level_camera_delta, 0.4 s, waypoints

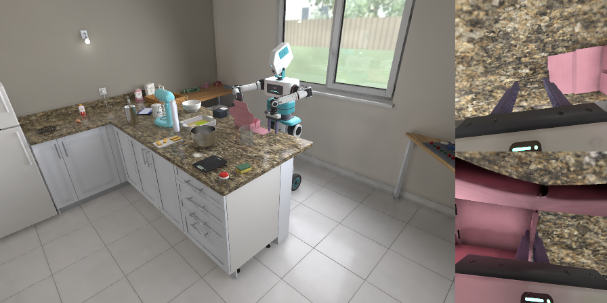R 70 943 2525, -1 100 -1, -67 0 74, 9. L 353 935 2214, -2 100 2, -67 -2 74, 66. Base. Camera 975, -2 45 89, 100 5 0

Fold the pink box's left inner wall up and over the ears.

R499500501494500494499 L494526502500501500500 B500500500
